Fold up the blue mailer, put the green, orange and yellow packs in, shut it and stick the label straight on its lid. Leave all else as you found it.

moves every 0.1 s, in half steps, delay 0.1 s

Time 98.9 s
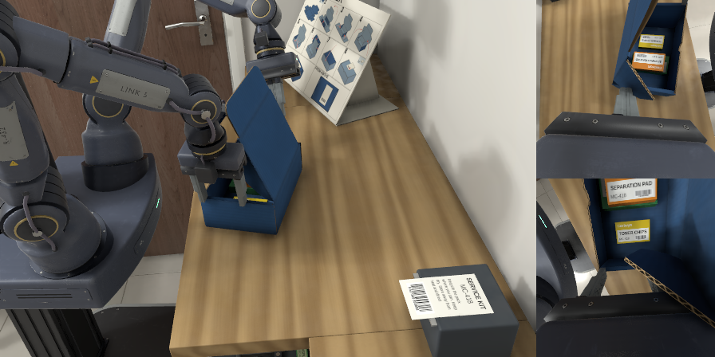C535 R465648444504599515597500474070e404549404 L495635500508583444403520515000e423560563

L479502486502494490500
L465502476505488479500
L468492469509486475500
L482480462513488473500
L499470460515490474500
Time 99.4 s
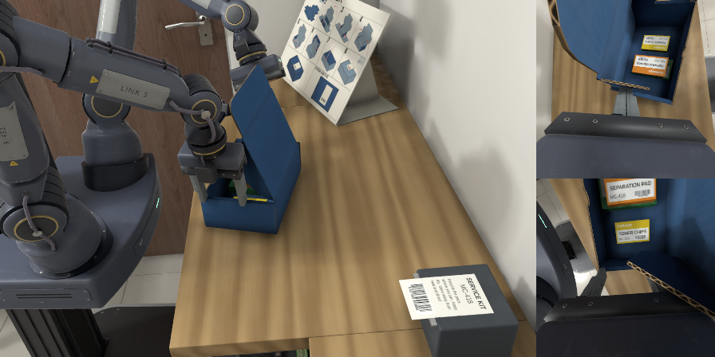C535 R465648444504599515597500474070e404549404 L490633495529583452407537507000e411553559

L507468458518492475500
L514470454519494476500
L518470449518498483500
L527474452515500490500
L537480458511500494500
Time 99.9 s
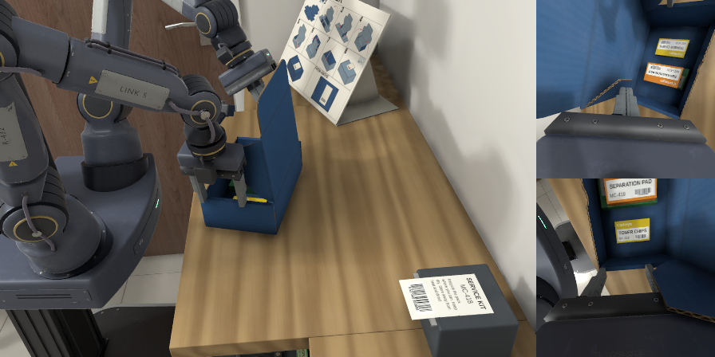C535 R465648444504599515596500473070e404549404 L494626483545583468415551512000e412551552

L543488466
L545496474
L528498485
R496522497500502500500 L504496495
R496524497510502497500 L465474507
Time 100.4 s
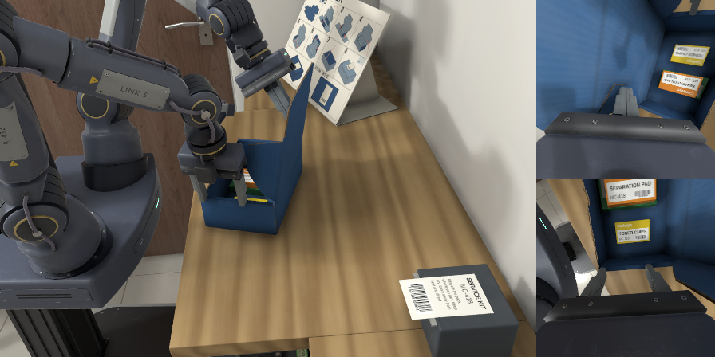C535 R465648444504599515596500473070e404549404 L501625478545583469415551512000e421553549

R497524499520500494500 L432448513
R497524499526500493500 L425430504502502504500
R497524499528500492500 L435424485504506507500
R497524499528498492500 L453418462504508512500
R497524499523498492500 L469418446505510513500
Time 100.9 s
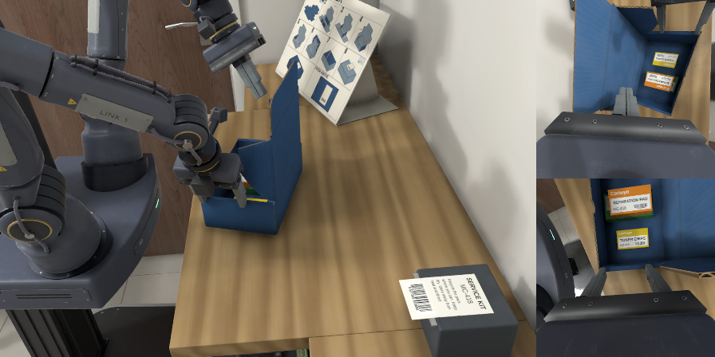C535 R465649444512590543596500474070e400549398 L484604474540586469413546517000e407549551

R497524499512498496500 L477418440506510515500
L485422438506510515500
R497524499496500500500 L519442438506508511500
L558468440503504505500
L582494445501502502500
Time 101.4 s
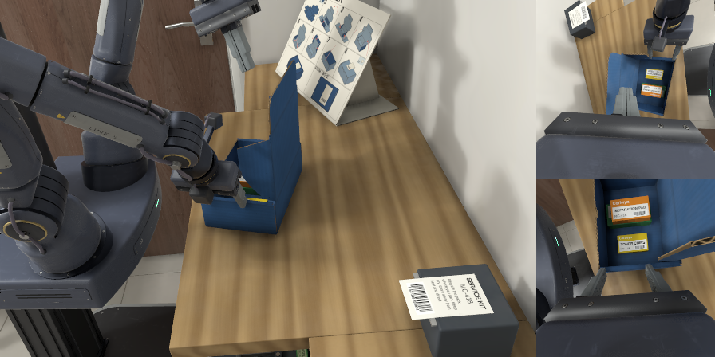C535 R465649444513587547596500474070e399550397 L489589458529591470410537525000e425552539

L584512453
L553540472
L518560488
L500542500
L498516501
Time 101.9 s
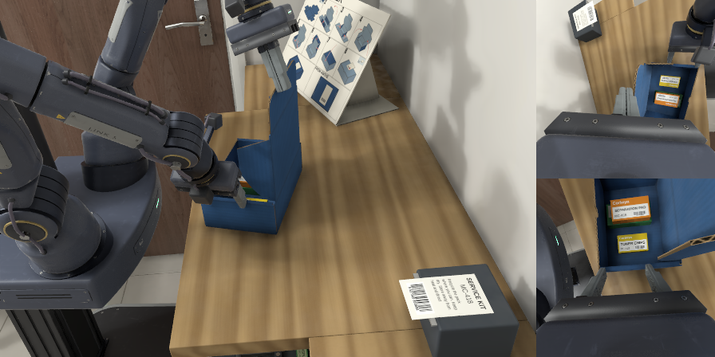C535 R465649444513587547596500474070e399550397 L498599452529591470410537525000e435557532

hold
hold
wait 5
L503500501
hold
hold
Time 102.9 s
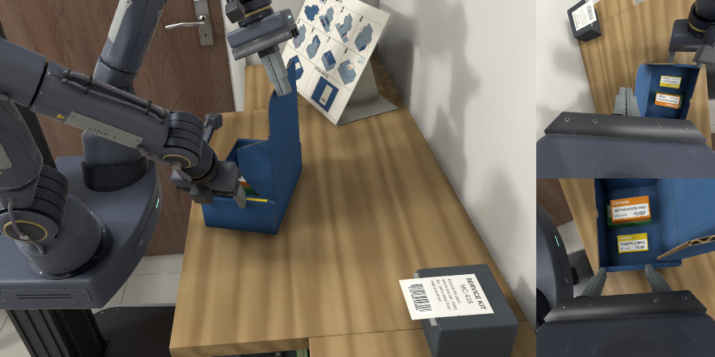C535 R465649444513587547596500474070e399550397 L499599453529591470410537525000e435557532

hold
L459504513500500504500
L417508523503498510500
L400516528505498513500
L405526526504500516500
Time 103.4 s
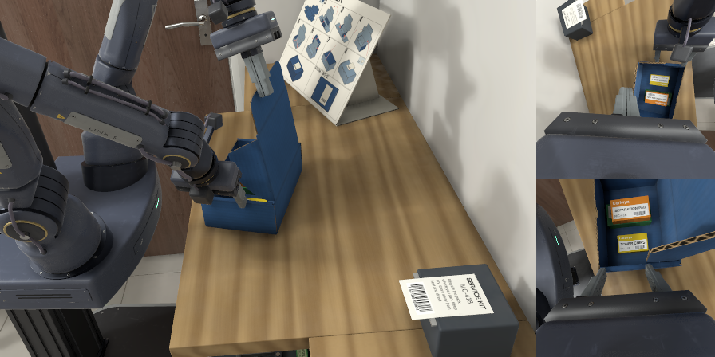C535 R465649444513587547596500474070e399550397 L485601457524593472408531525000e427553537

L409536525504500516500
L413546524503500514500
L416554522504500512500
L423560521
L432566518
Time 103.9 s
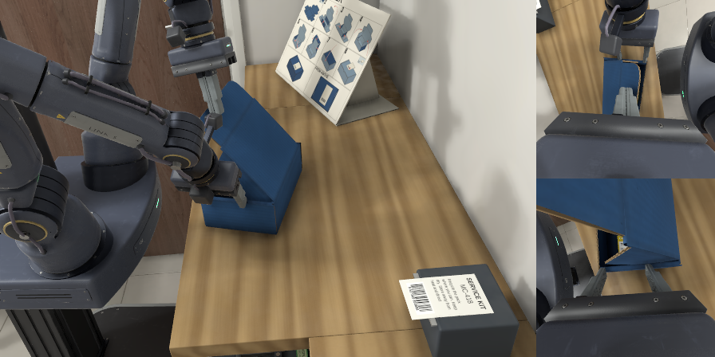C535 R465649444513587547596500474070e399550397 L462614463515596474406521525000e415550545

L437574518
L445580516
L455582513
L464582510
L470582507
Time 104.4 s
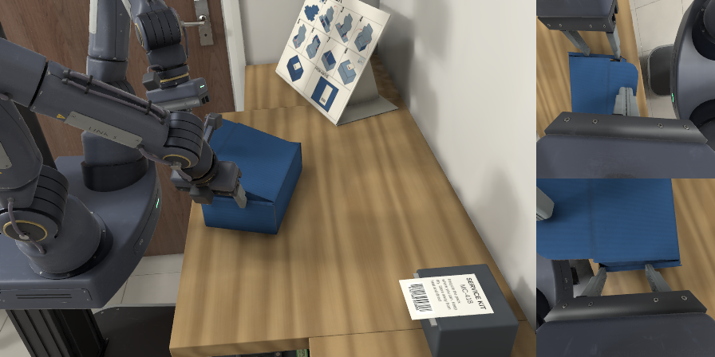C535 R465649444513587547596500474070e399550397 L448638467514596475406521525000e411549547

L478578505499500503500
L484572504
L490546503
hold
hold
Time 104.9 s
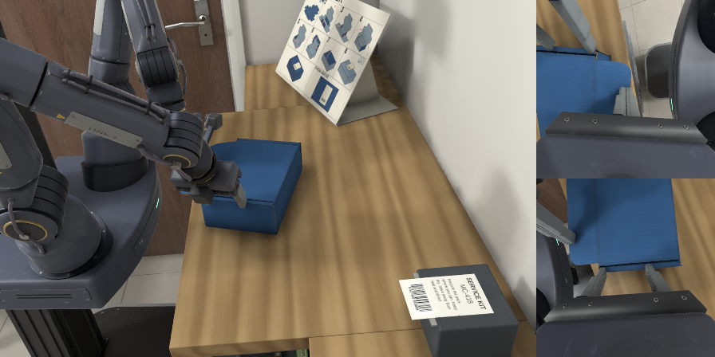C535 R465649444513587547596500474070e399550397 L445650467514596474405520525000e416550544

hold
R497524499486498503500 L504514500
R497524499474498507500 L508528498
R498524501470498507500 L514536497
R496524502470498507500 L519540497
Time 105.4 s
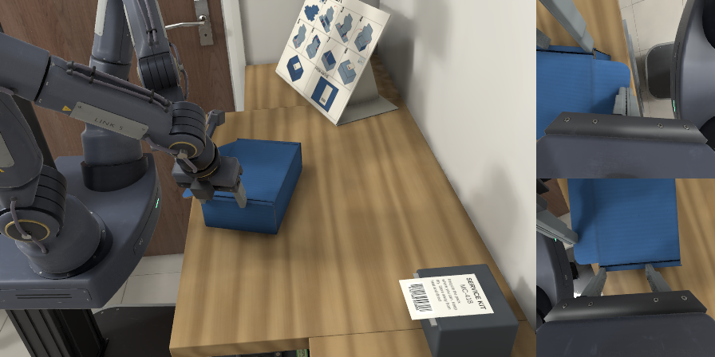C535 R465649444510593536596500474070e400549399 L446654467514596474405521525001e420551541

R497524499470498507500 L520532496
R497522499472498506500 L519522497
R497524499481498503500 L519514497e528510492
L520508496e525510496
R497524499496498500500 L520500496
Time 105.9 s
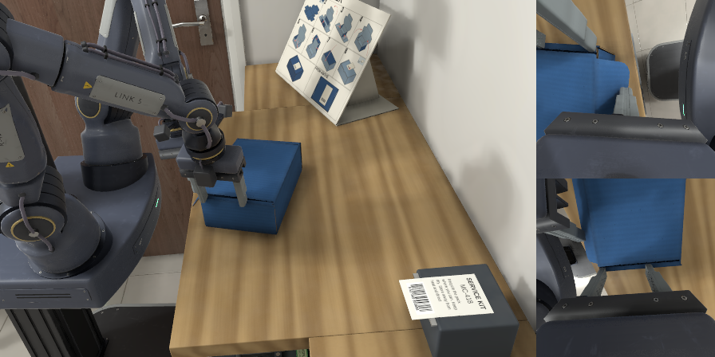C535 R465648444506598520596500474070e404548403 L450658466513596474405520525000e426552539

L520488496
L522472495
L520456496
L520450496
L522452495
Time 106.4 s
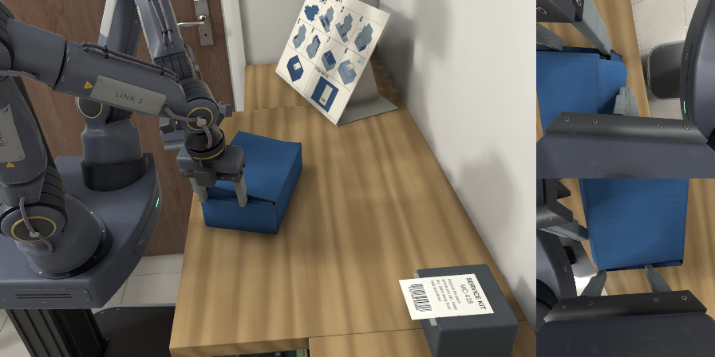C535 R465648444506598520596500473070e403549403 L453650465513596474405519525000e424552542

L522454495
L522458495
L524474494
L524494494
L516510496
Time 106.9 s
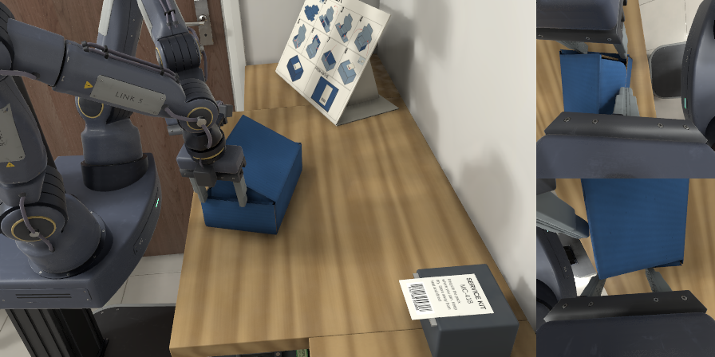C535 R465648444506598520596500473070e403549403 L458643464513596474405519525000e423552543

L504518500
L498520501
L501514502
L503508501
L503502501
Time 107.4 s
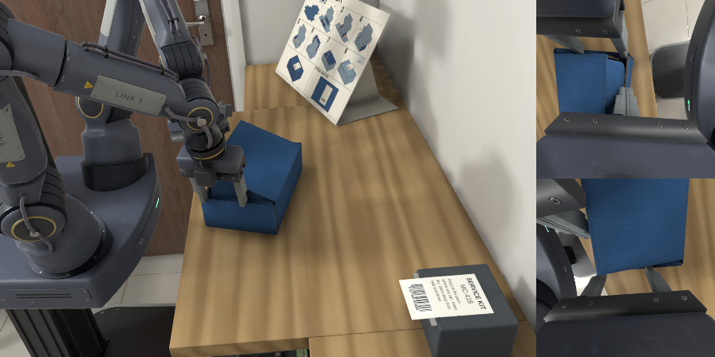C535 R465648444506598520596500473070e403549403 L458647464513596474405520525000e425553542

hold
hold
hold
L493476508
L485452519
L496434527
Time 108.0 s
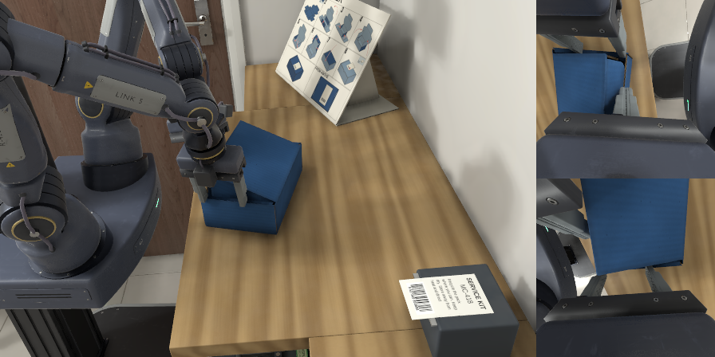C535 R465648444506598520596500473070e403548403 L456643466513596474405520525000e420551545

R497516499497498499470 L514430527503500501500
R502480495504498498500 L535450524514500504500
R509444486509498495500 L549476519526498507500
R531440465504496482500 L553494515532496508500
R549468442494496472500 L546508514529496507500
